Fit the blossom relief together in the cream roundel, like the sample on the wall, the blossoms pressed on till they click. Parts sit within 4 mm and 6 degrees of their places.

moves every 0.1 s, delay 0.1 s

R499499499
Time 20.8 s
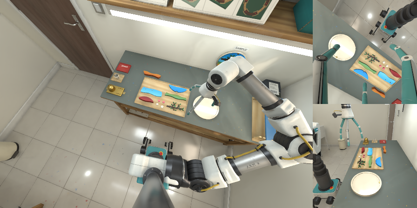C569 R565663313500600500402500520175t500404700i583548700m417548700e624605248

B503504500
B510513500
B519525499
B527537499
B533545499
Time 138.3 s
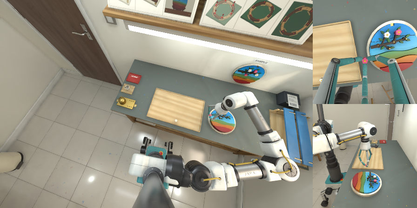C569 R614715305499600500551500414017t500485699i514507700m488507699e642650221

R561511493500511499500
R545514494500508499500
R528515496500505499500
R514512498
R505508499
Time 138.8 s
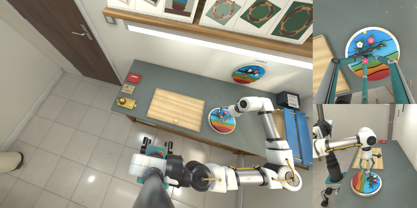C569 R632720303499600500542500409017t500485699i514507700m488507699e641651215

hold
hold
hold
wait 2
Ri496499498m502497499
hold
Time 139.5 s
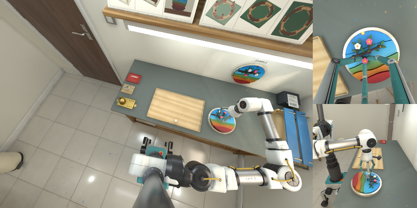C569 R633722303500600500541500409017t500485699i514507700m488507699e642652214

hold
Rt500502500i497498499m504499499
hold
R499499499500501499500
R499500498
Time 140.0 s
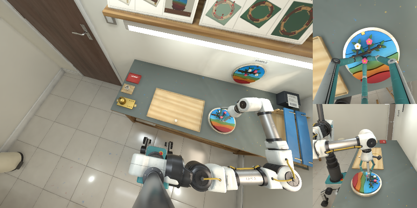C569 R633722303500600500541500409017t500484699i513508699m487506699e642652214

hold
hold
R499501499500501500500
R499503499
R499504499
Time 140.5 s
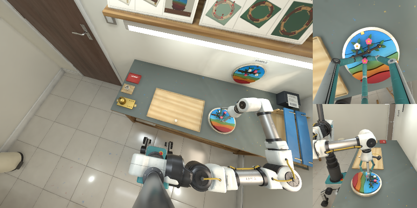C569 R633723303501600500540499408017t500484699i513508699m487507699e642652214

R498503499
hold
R498500499i498498500
hold
hold
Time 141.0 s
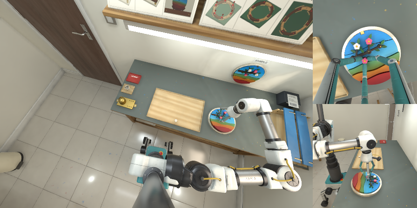C569 R633724303501600500540499408017t500484699i514507699m488507699e642652214

hold
Ri497499499m502499499
Rt500501500i499500500m501500500
Rt500499500i501500500m499500500
Rt500498500i501501500m499501500
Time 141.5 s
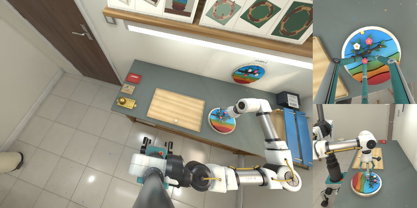C569 R633724303501600500540499408018t500484700i514508700m487507699e642652214

Rt500498500i502501500m498501500
Rt500497500i502501500m498501500
Ri502501500m497502500
Ri501501500m497502500
R499498500
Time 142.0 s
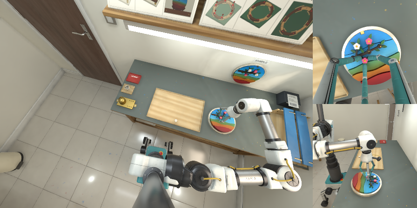C569 R633724303501600500540499408024t500481700i517509700m485509699e642652214

R500492500
R500487500t500503500i497499500m503499500
R500487500501500501500t500509500i495497500m508496500
R499491499t500506500i495497500m509495500
Rt500505500i495497500m504497500
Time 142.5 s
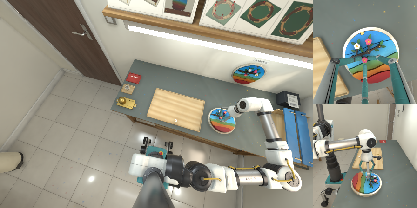C569 R633722303501600500540500408019t500484700i514508700m486508700e642652214

R499498499500500500500t500501500i499500500
Rt500510496i488493495m511493495
Rt500502500i497499500m502499500
Rt500508497i489494496m510494496
Rt500510497i487493495m513493495
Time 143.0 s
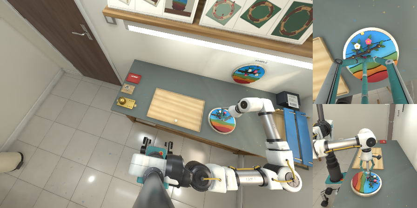C569 R633721303500600500540500408000t500493698i506503698m495503698e642652214

R499502500t500498501i502501501m497502501
R499505500
R499509499
R498510499
Ri502501501
Rt500498501
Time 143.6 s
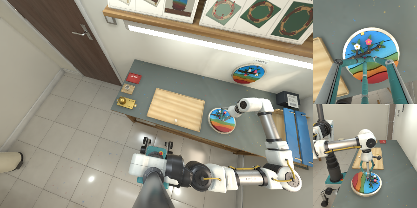C569 R634722304500600501539501408003t500493699i506504698m493504698e642652215

R499508499t500499501i501500501m499500501
Rt500504499i493495498m506495498
Rt500510496i486491494m514491494
Rt500513495i483489492m517489492
R499503497t500511496i486491494m514492494
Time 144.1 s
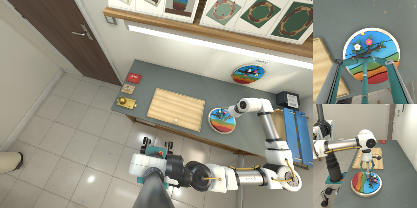C569 R634723304500600501540501408000t500494698i504503698m495503698e642652215

R499495497t500512496i484490493m516491493
R496487497t500509496i487492494m513492494
R489481497t500499499i498499498m502499498
R474478498500501500500t500488501i510506501m490506501
R456482497500503500500t500485502i514508502m486509502
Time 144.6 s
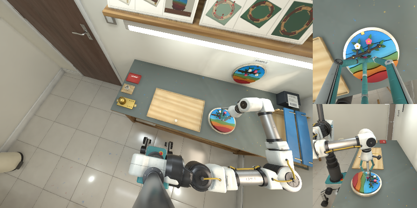C569 R632720303500600500540500408000t500494697i504502697m495502697e642652214

R439488497500504500500e500495513
R427492496500505500500t500495501e500493519
R420495496500505500500
R417497495499505500500
R416499495499505500500
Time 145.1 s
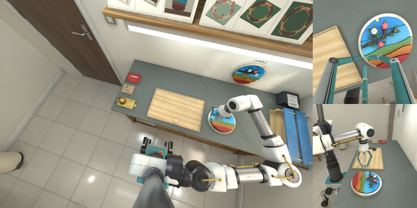C569 R610716303500600501535500406030t500479699i518510699m482511699e642649220

R416499495499505501500
R416499495500505501500e490492551
R416499495500505501500e487492556
R416500495500505500500e482489562
R416503495500506501500e476492566
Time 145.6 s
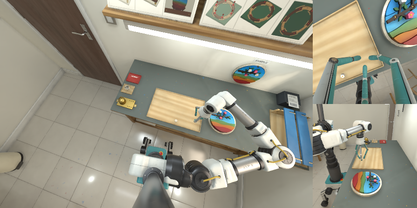C569 R574715301501600500528500404030t500479699i518510699m481511699e637645244

R420508495500505501500e471494566
R428515495500505501500
R443521496
R461523497500503501500
R477521498
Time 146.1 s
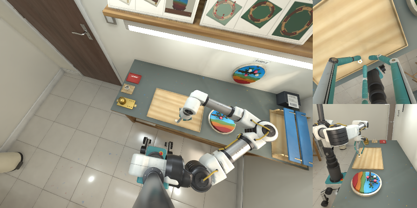C569 R548719300501600500522500402030t500479699i518510699m481511699e628644266

R489516498
R496510499
hold
R499501499
hold
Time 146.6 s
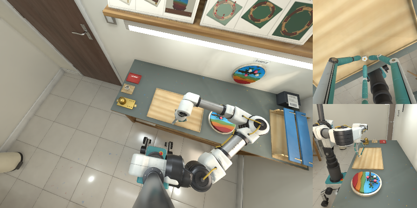C569 R542726300500600500520500402030t500479699i518510699m481511699e626647271

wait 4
R498504499
R498510500
R498514500
R498514500t500502500i498499500m501499500
R498510499t500508500i493496500m506496500
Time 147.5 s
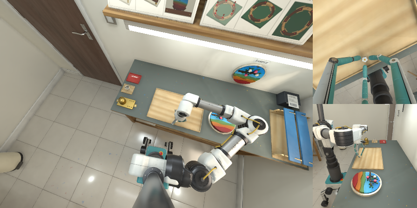C569 R542729300500600500520500402030t500479699i518510699m481511699e625648271

Rt500501500i499499500m501499500
R499502499t500502499i497498499m504498499
Rt500504500i497498500m503499500
Rt500504501i497498501
Rt500498501i501501501m499501501
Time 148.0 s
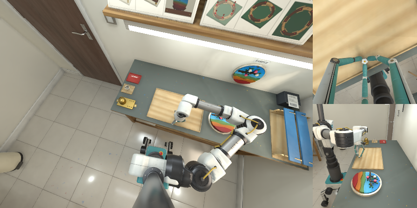C569 R542731300500600500520500402019t500484699i513507699m486508699e625650272

Rt500501499i497499499m502498499
hold
Rt500504499i496498499m504497499
Rm504498499
R499494499
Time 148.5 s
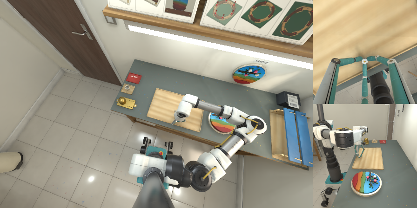C569 R542731300500600500520500402017t500485699i513507700m486508699e625650272

R499484499
R505472500500501500500i496497498
R515461501500503500500e513481479
R532459501500505500500
R551463502500508499500
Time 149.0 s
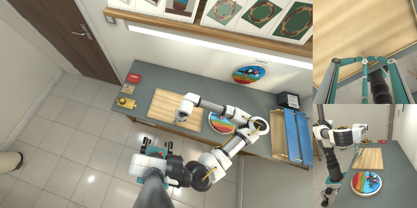C569 R544725300500600500519500402017t500485699i512507699m487508699e627647269

R565474502500511500500
R575484503500513500500
R579492503500513500500
R580496504500513499500i496499499
R580498504500513499500
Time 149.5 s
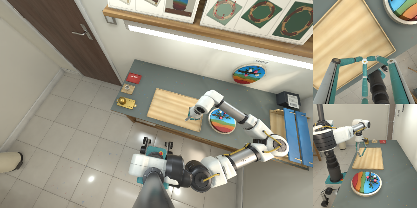C569 R571715301499600500504501400017t500485699i512507699m487508699e639646240

R579499504500513499500
R580499503500513499500
R580499503500514499500
R580499503500514499500
R580499504500514499500
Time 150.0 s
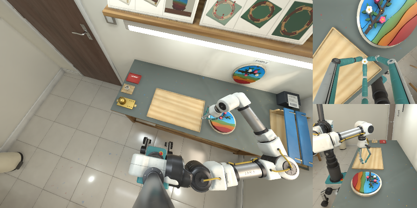C569 R603715303499600500485500401017t500485699i512508699m487508699e642650221

R580499503500513499500
R580500503500513499500
R577502503500513499500
R572506503500512499500i497497499m505499499e501500495
R559511503501510499500e500500498
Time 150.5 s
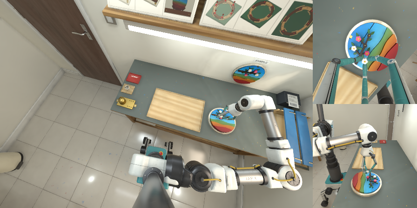C569 R632715304499600500469499405017t500485699i512508699m487508699e642651216

R543514502501507498500e501499500
R526514501
R512511500
R504507499500501499500i496499499m503498499
R500503499
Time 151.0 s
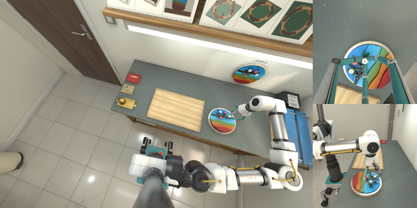C569 R650721304500600500460500408017t500485699i513507699m487508699e641650215

hold
hold
hold
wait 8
R498499500499501501500
R498501500
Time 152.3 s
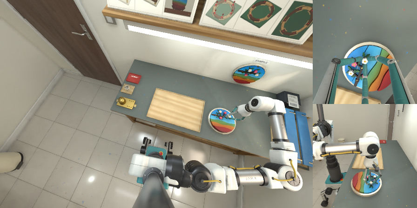C569 R650722304500600500460500408017t500485699i513507700m487508699e641651215

R498504500
R499505499
hold
R499502499
R499500499
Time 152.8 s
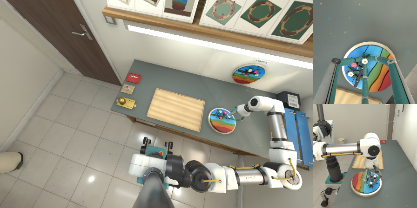C569 R650723304499600499459499409017t500485699i513507700m487508699e641651216

hold
hold
hold
Rt500501500i498500500m502499500
Rt500501500i500500501m500500501
Rt500499500i501500500m499500500
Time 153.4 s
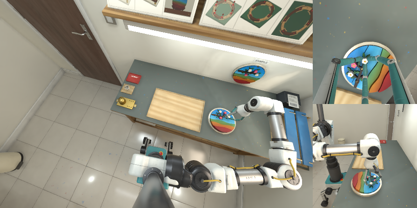C569 R650724304499600499459499409018t500485700i513508700m487509700e641651216

Rt500498500i501500499m499501499
Rt500497500i502501499m498501499
Rt500497500i503502500m497502500
Rt500497500i503502500m498501500
hold
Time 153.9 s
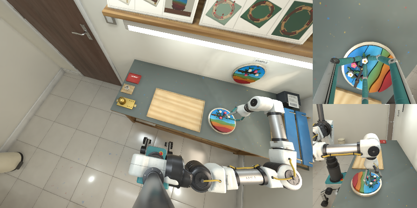C569 R650724304499600499459499409026t500481700i517510700m484510699e641651216

R499495499m499500500
R498489499501500499500
R498486499t500506500i495497500m504497500
Rt500511500i490494500m509494500
Rt500509497i489493496m511493496
Rt500501500i499500500m501500500
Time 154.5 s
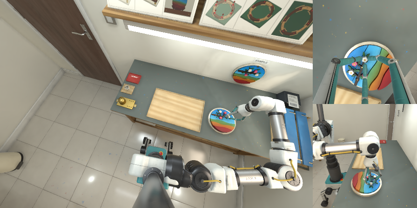C569 R650721304500600500459500409015t500487700i512507700m487507699e641650215

Rt500501501i500500501m501500501
Rt500512496i485492495m514492495
Rt500501500i499500500m500500501
Rt500504499i495497498m505497498
R499500499t500498502i503502502m498502502
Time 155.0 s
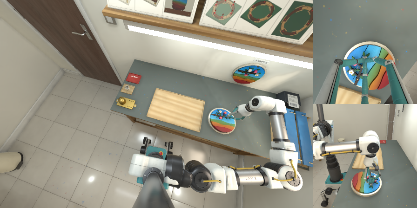C569 R650720304500600500459500409001t500493698i506503698m494503698e641650215

R499504499t500498501m498501501
R499508499i502501501
R498510499
R498509499
hold
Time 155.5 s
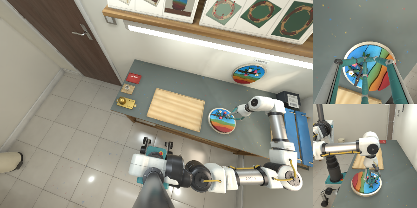C569 R650722305500600500459500409005t500491699i508504699m493504699e642651216

hold
Rt500504498i496498499m503498499
Rt500510496i489494496m510494496
Rt500516494i481490492m518490492
Rt500523490i474485487m525485487
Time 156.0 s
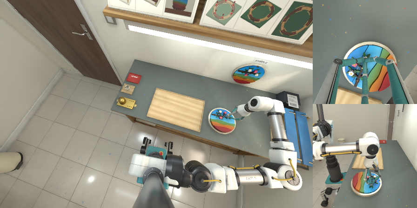C569 R650722305500600500459500409000t500493698i505502697m496502697e642651216

R498501497t500524489i472485485m527485485
R498497497t500523490i474486486m526486486
Rt500514494i483491492m517491492
Rt500499499i500501499m500501499
Rt500488502i512508503m488508503
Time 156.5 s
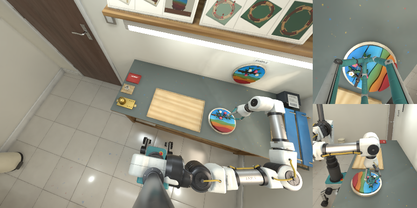C569 R650722304500600500459500409000t500493697i504501696m496501697e641651215

Rt500487502i513509503m487509503
R499497499
Rm495503501
hold
R499496499t500497500i503502500m497502500
R498487500t500492500i507504500m493504500
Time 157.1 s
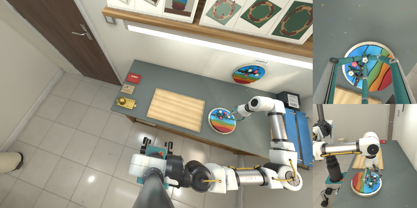C569 R650722304500600500459500409027t500480699i517510699m483510700e641651215

R499475501t500487500i511507500m489507500
R499458506t500488500i511506500m489506500
R501447511i507504500m493504500
R502448516t500497500
R502457517
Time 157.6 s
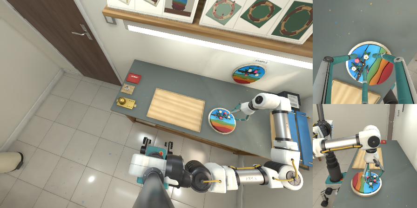C569 R650712306500600500459500409058t500465699i531518700m470518700e641649217

R501471515
R500482511
hold
hold
hold
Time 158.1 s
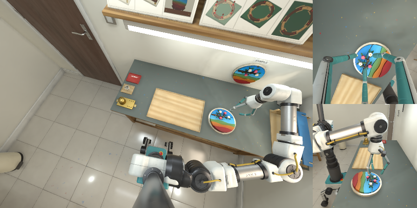C569 R651700311499600500459500409059t500464699i531518700m469518700e641646224

hold
hold
R499505497501498498500
R498512494501497496500
R497522489501496494500
R496529486501495493500
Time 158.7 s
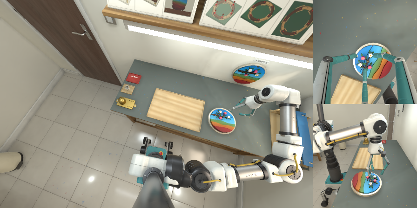C569 R651703310503600501461502408059t500464699i531518700m469518700e641647222

R496534484502494492500
R496536484502493491500
R497537486502494492500
R497537489501495494500
R498533492
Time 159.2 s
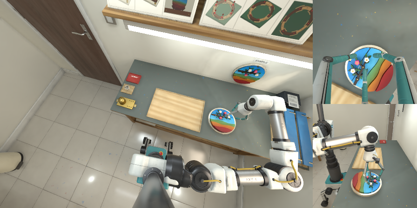C569 R651716305513599503469507405060t500464699i531518700m469518700e641650215

R498526496
R499516500
R500507504
hold
hold
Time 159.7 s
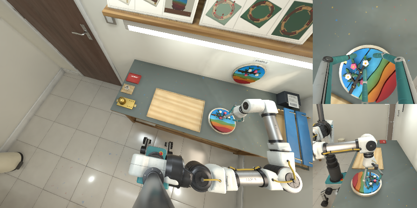C569 R651725305515599503471507405060t500464699i531518700m469518700e641652213

hold
R499498500
R499498500500500499500
hold
hold
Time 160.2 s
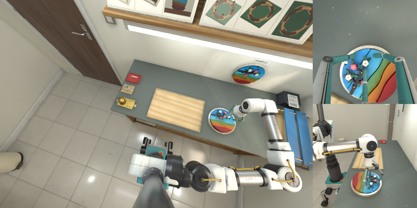C569 R651725305515599503471508405060t500464699i531518700m469519700e641651214

hold
hold
hold
R498489499
R498479498
R499463500500500502500
